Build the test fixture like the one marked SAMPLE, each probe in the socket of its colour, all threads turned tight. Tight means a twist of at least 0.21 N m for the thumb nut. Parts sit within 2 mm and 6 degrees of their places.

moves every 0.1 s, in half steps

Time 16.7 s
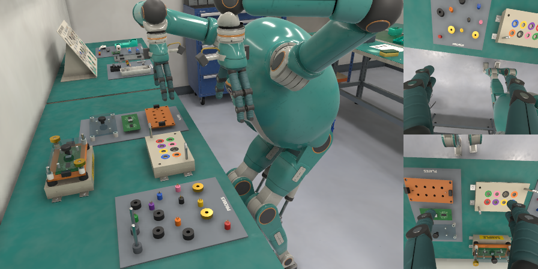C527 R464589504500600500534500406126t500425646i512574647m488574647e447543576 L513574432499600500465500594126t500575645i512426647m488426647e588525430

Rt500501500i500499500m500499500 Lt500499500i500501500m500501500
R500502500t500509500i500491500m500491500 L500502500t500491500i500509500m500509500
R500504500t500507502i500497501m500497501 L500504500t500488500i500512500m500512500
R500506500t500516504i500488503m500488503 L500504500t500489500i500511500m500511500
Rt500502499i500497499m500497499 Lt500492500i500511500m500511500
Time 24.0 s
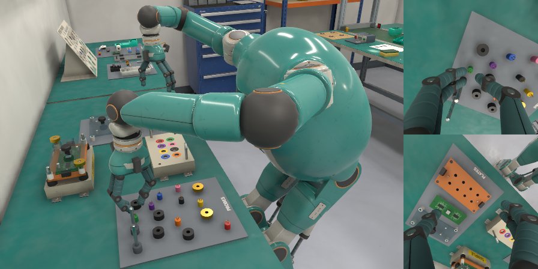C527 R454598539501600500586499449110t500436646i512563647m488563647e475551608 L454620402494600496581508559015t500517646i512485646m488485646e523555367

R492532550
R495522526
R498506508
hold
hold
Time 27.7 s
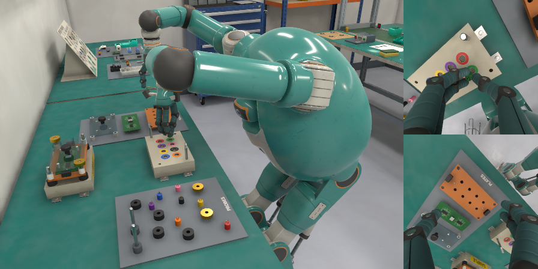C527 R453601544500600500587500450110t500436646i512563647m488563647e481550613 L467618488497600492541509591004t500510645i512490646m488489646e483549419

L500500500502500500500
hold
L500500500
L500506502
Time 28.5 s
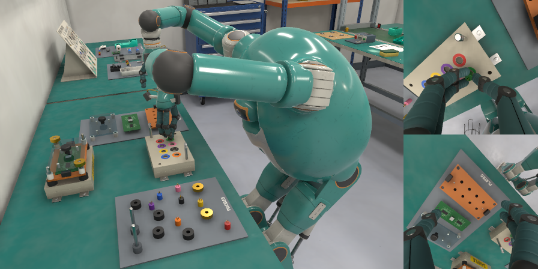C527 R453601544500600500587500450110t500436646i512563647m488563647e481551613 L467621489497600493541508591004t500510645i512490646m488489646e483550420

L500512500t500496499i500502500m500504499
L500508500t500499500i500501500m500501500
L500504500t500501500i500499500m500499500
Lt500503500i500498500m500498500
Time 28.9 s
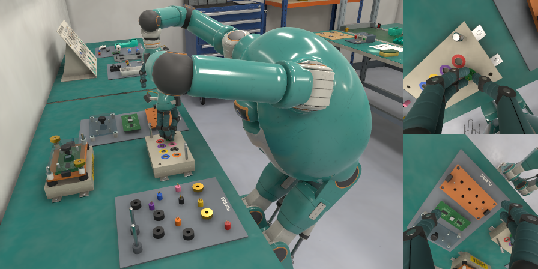C527 R453601544500600500587500450110t500436646i512563647m488563647e481550613 L467622489497600493541508591005t500511645i512489647m488488647e483551420

Lt500504500i500497500m500497500
Lt500504500i500496499m500497499
Lt500504500
Li500499500m500499500
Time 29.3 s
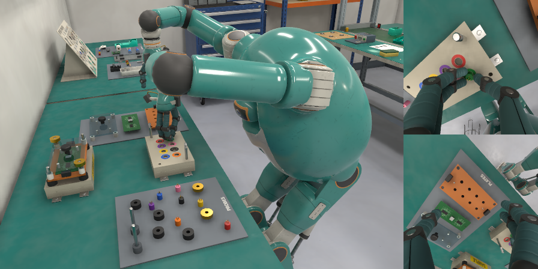C527 R453601544500600500587500450110t500436646i512563647m488563647e481551613 L467622489497600493541508591012t500514645i512486646m488485646e483551420

L502488498t500503500
L504460492t500503501
L509438474i500499500
L522434447t500500501
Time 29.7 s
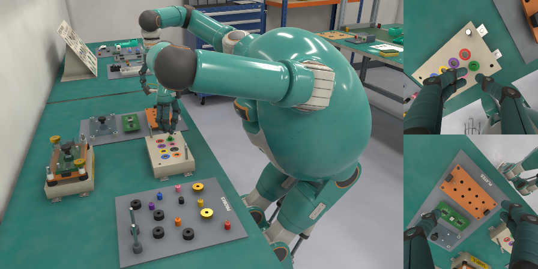C527 R453601544500600500587500450110t500436646i512563647m488563647e481550613 L469613485496600493541508591015t500517646i512486646m488485647e484547416

L533444424
L540464410e546476414
L544482404e554484409
L544490402e562492407
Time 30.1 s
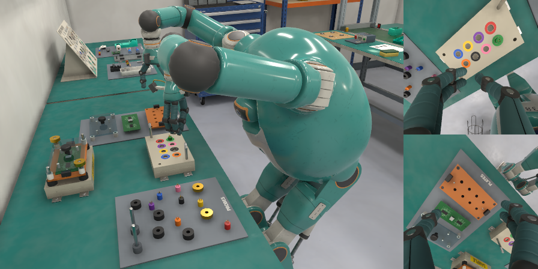C527 R453601544500600500587500450110t500436646i512563647m488563647e481551613 L477606465496600493541508591014t500516646i512485646m488485647e494542398

L544496402e568498411
L544498402
L542500404
L542500402
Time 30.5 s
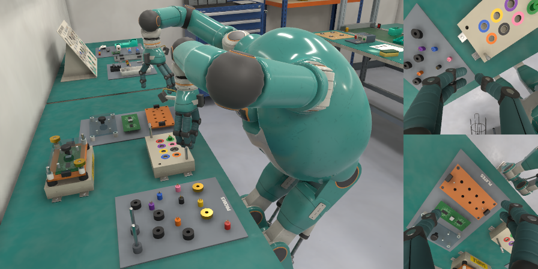C527 R453601544500600500587500450110t500436646i512563647m488563647e481551613 L486605443496600493541508591014t500516646i512485646m488485647e511543378

L544500402
L544500404
L542502404e622502448
L542502404
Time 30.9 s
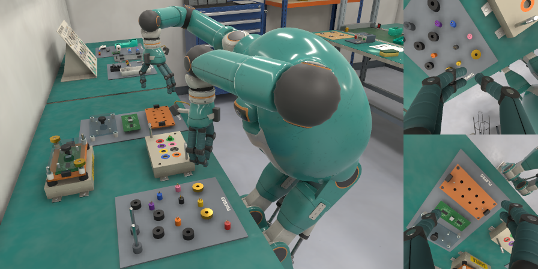C527 R453601544500600500587500450110t500436646i512563647m488563647e481551613 L496605421497600493541508591014t500516646i512485646m488485647e536544364

L542506404500500500500
L542516404
L538530408
L534548420
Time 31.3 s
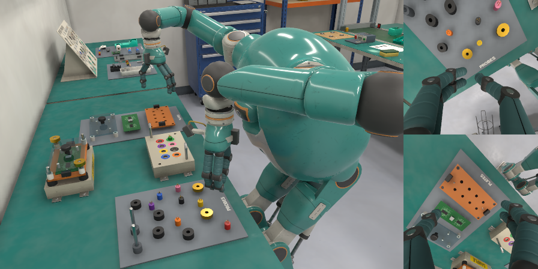C527 R453601544500600500587500450110t500436646i512563647m488563647e481551613 L504611400497600493541508591014t500516646i512485646m488485647e564547359

L527560439498500502500
L516564463
L505550486
L500524496500500500500
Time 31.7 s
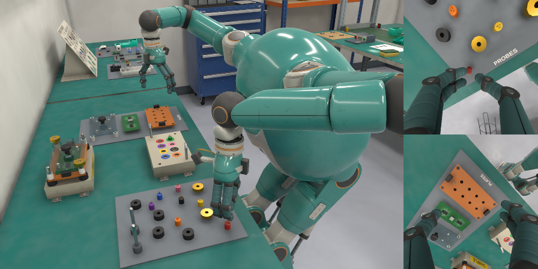C527 R453601544500600500587500450110t500436646i512563647m488563647e481551613 L507622393496600492542508591014t500516646i512485646m488485647e573548360

L500506500
hold
hold
L498514496
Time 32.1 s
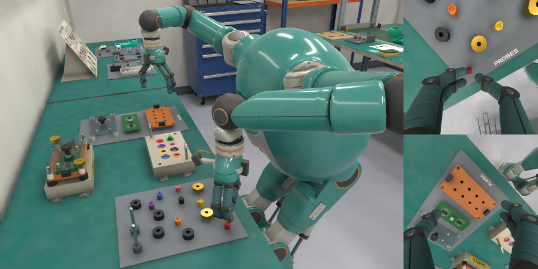C527 R453601544500600500587500450110t500436646i512563647m488563647e481551613 L507623393496600492541508591014t500516646i512485646m488485647e573548360

L498528494
L500530496500498500500
L500524498t500495499i500503500m500504500
L500516500i500504500m500505500
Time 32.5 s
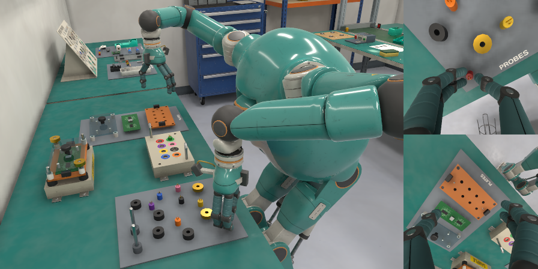C527 R453601544500600500587500450110t500436646i512563647m488563647e481551613 L507629392497600492541508591011t500514646i512486646m488486647e571549360

Lm500505500
L500502500t500499500i500499500m500501500
Lt500496499i500502500m500502499
Lt500496498i500502499m500503498
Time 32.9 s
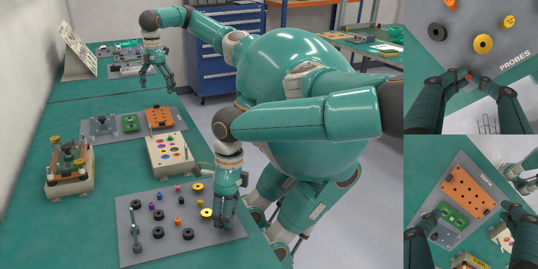C527 R453601544500600500587500450110t500436646i512563647m488563647e481551613 L507629392496600492541508591006t500511645i512488646m488489647e571549360

Lt500497499m500502499
L500494500t500497499m500503499
L498468504
L494440510
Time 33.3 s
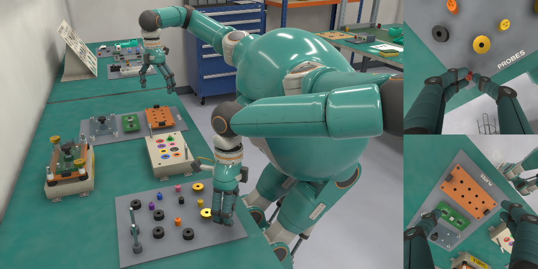C527 R453601544500600500587500450110t500436646i512563647m488563647e481551613 L507625393496600492541508591005t500511645i512488646m488489646e572549360

L483422529
L472420549
L461434570t500496499i500503499
L456454584m500503499e388490501
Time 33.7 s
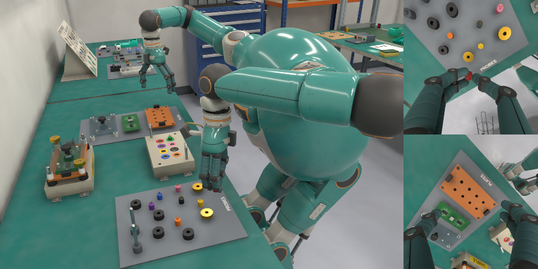C527 R453601544500600500587500450110t500436646i512563647m488563647e481551613 L500609405496600493541509591005t500510645i512488646m488489646e562548359

L452476592t500496498e371484516
L448488596i500504499m500504499
L448496596
L448498596500502500500
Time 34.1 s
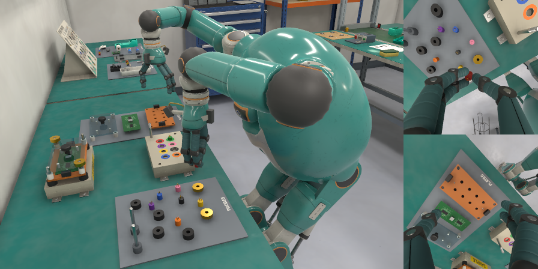C527 R453601544500600501587500450110t500436646i512563647m488563647e481551613 L489606427496600492541509591004t500510645i512489646m488490646e533545365

L448500598
L448500596t500497499i500502499m500502499e393490569
L448500598
L448500596
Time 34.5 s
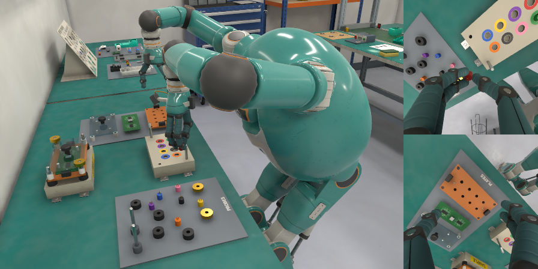C527 R453601544500600501587500450110t500436646i512563647m488563647e481551613 L478606449496600492541509591004t500511645i512489646m488490646e509544380

L448502596
L446502599e428502589
L448504596e440500589
L450512594e448506588
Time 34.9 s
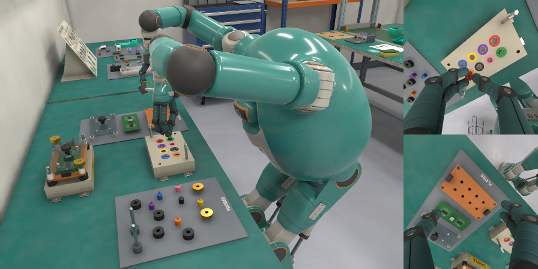C527 R453601544500600501587500450110t500436646i512563647m488563647e481551613 L467607470496600492541509591004t500511645i512489646m488490646e492544400

L450526592502500502500t500496499m500503499e452516592
L454540584i500503499
L469552559
L485554531t500496498
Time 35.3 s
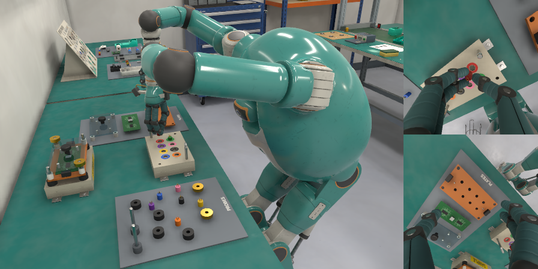C527 R453601544500600500587500450110t500436646i512563647m488563647e481551613 L459617486496600492541509591004t500510645i512489646m488490646e484549417

L494536510
Lt500497499i500502500
hold
Lm500502499
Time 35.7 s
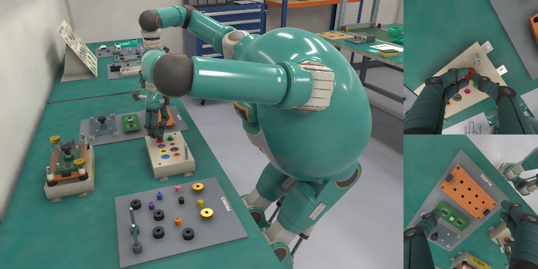C527 R453601544500600500587500450110t500436646i512563647m488563647e481551613 L459619487495600493541508591004t500510645i512488646m488490646e483552419

hold
hold
L502504500
L504510500
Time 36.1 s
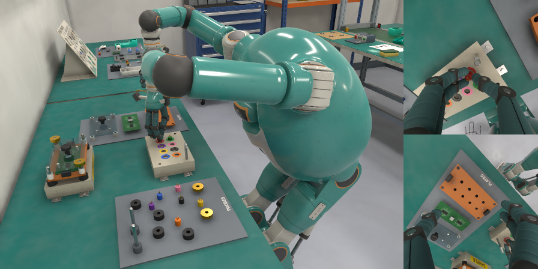C527 R453601544500600500587500450110t500436646i512563647m488563647e481551613 L459620487495600493541508591004t500510645i512488647m488489646e483552418

L502512500
L500510500t500498499
L500508500t500499500i500501500m500501500
Lt500501500i500499500m500499500
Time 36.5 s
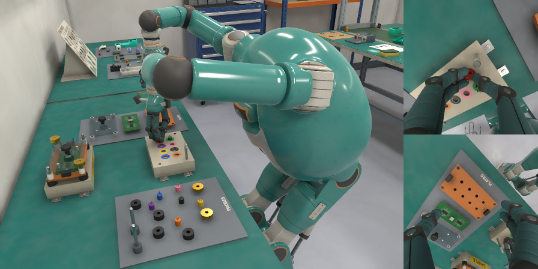C527 R453601544500600500587500450110t500436646i512563647m488563647e481551613 L459622487495600493541508591005t500510645i512488647m488489646e483553418

Lt500502500i500498500m500498500
Lt500504500i500496500m500496500
hold
Lt500503500
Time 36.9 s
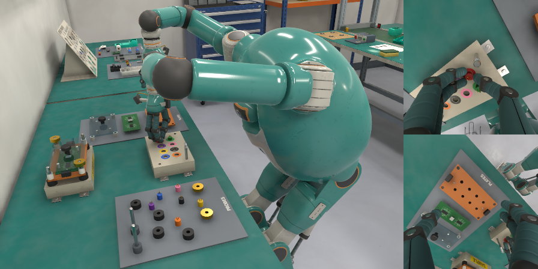C527 R453601544500600500587500450110t500436646i512563647m488563647e481551613 L459622487495600493541508591011t500513645i512485647m488486646e483553418

L500498498t500503500i500499500
L504478490i500501500
L507460476i500501500
L517466445
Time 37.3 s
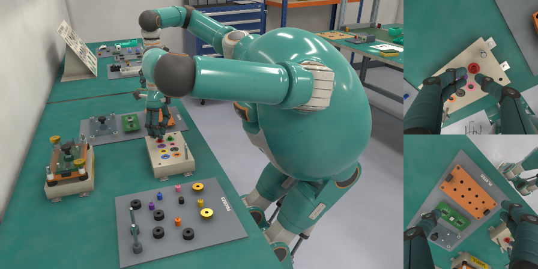C527 R453601544500600500587500450110t500436646i512563647m488563647e481551613 L460617483495600493541508591014t500516645i512485647m488485647e484551416

L526482419
L530494405500500498500e542488412
L532500402
L532500404
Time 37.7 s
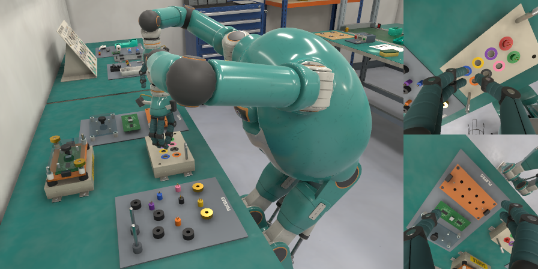C527 R453601544500600500587500450110t500436646i512563647m488563647e481551613 L467615462496600493541508591014t500516645i512485647m488485647e493549397

L532500404
L530500405
L530502407e571496429
L530508409498500498500
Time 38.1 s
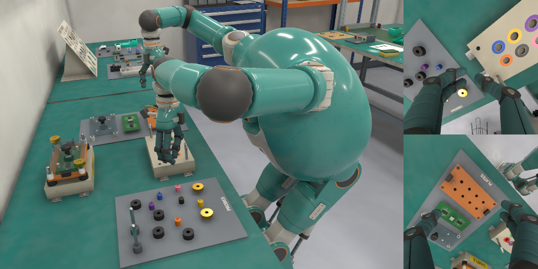C527 R453601544500600500587500450110t500436646i512563647m488563647e481551613 L473616441496600493541508591014t500516645i512485647m488485647e507549379

L528516413
L519532441
L511540471
L504528490
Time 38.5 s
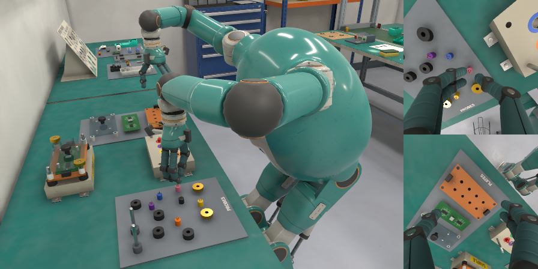C527 R453601544500600500587500450110t500436646i512563647m488563647e481551613 L477622430497600492541508591014t500516645i512485647m488485647e517552370

L500510498
hold
hold
L498514500
L496528500500498502500
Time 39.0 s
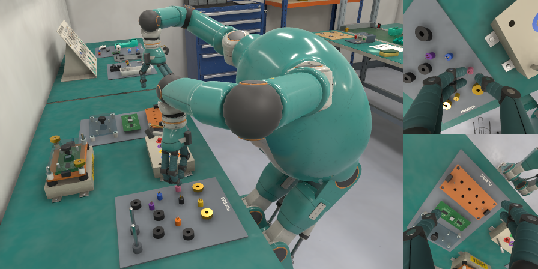C527 R453601544500600500587500450110t500436646i512563647m488563647e481551613 L477624430497600492541509591014t500516645i512485647m488485647e517553370

L498530500
L500522500t500497501i500505500m500504500
L500514500t500496501m500505500
Lt500496500m500505500
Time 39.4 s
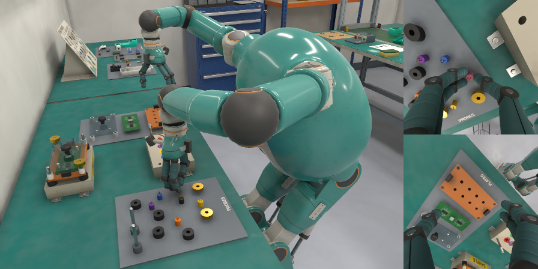C527 R453601544500600500587500450110t500436646i512563647m488563647e481551613 L476629430496600492541509591009t500514646i512488647m488488647e516556370

Lt500497499i500503499m500502499
Lt500495498i500504499m500504499
Lm500503499
hold
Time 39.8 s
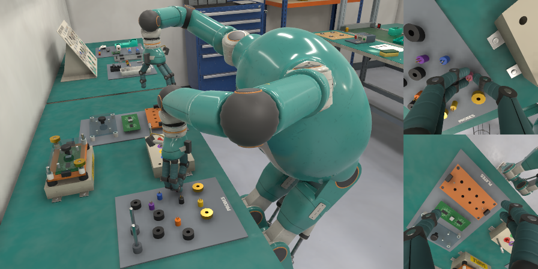C527 R453601544500600500587500450110t500436646i512563647m488563647e481551613 L476629430496600492540509591005t500512645i512491647m488489647e516556370

L500496500m500503499
L500474502m500504499e504480502
L498450508
L495434526
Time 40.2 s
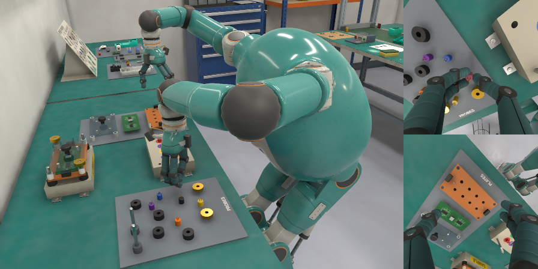C527 R453601544500600500587500450110t500436646i512563647m488563647e481551613 L476624430496600492540509591004t500511645i512491647m488490647e517552371

L492430548
L489450571i500503499
L488474587e437482557
L486492595e431488567
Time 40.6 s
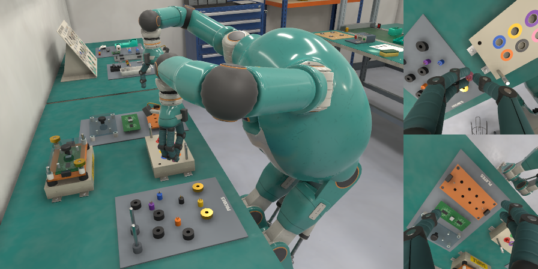C527 R453601544500600500587500450110t500436646i512563647m488563647e481551613 L474613445496600492541509591004t500511645i512491647m488490647e507547380

L484498597e433492573
L484502597m500504498e438496579
L484502597502502500500t500496498
L486508593
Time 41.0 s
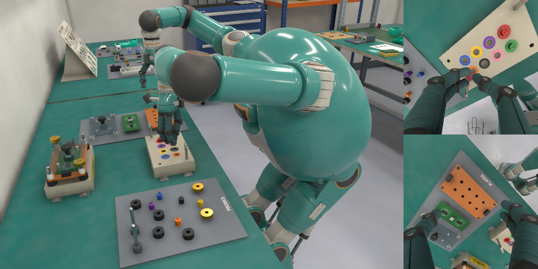C527 R453601544500600500587500450110t500436646i512563647m488563647e481551613 L471613466496600492541509591004t500511645i512491647m488490646e493546398

L488516587
L491530560
L496538534t500495499
L499526512
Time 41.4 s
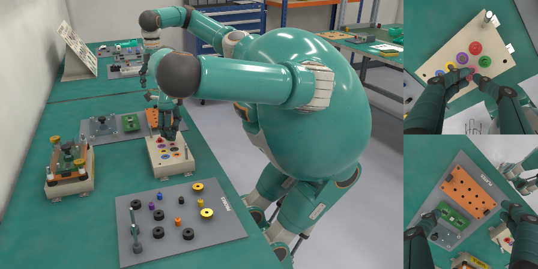C527 R453601544500600500587500450110t500436646i512563647m488563647e481551613 L469619480496600493541508591004t500511645i512491647m488490646e486550410

hold
hold
hold
L500504500t500497498i500502499m500503499
